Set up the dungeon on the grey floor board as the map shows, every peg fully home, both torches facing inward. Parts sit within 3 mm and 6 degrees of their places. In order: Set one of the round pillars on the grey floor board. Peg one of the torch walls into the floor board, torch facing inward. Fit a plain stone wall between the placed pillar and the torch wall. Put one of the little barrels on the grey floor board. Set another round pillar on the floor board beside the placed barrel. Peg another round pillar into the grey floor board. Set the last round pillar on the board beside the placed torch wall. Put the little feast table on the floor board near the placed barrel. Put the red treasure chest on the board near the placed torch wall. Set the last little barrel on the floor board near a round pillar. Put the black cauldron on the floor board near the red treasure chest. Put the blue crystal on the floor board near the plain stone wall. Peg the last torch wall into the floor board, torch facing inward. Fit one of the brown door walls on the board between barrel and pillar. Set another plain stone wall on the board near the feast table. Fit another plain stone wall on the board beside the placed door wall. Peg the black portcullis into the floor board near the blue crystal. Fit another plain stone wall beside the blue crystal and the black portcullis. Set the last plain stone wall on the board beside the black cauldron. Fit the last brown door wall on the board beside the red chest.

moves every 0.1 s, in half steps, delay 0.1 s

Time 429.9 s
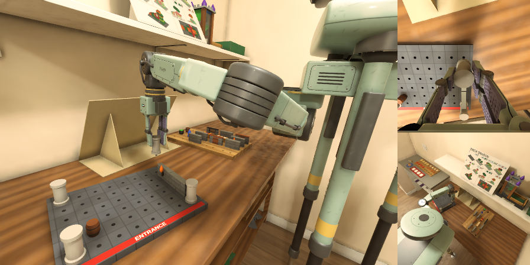C517 R465555400500600500576500565031e520509329

R500550500
R500560500
R500554500
R500542500
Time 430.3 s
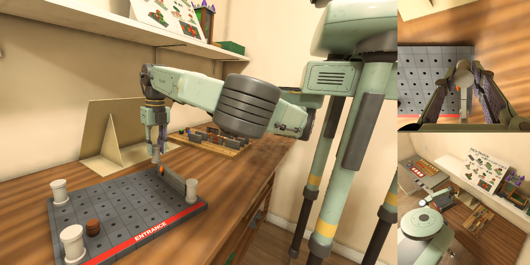C517 R465565400500600500576500565031e520513328

R500530500
R500522500
R500518500
R500514500
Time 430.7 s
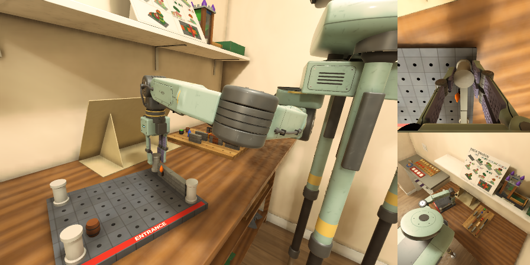C517 R465572400500600500576500565031e519517327

R500506500
hold
hold
R500504500500500500510
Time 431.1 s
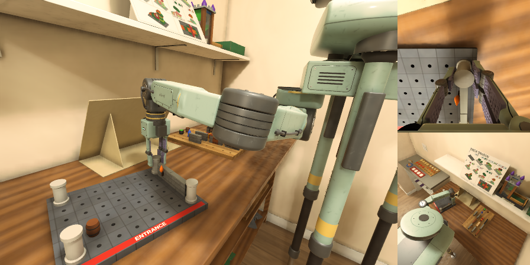C517 R465574400500600500576500565031e519518327

hold
hold
hold
hold
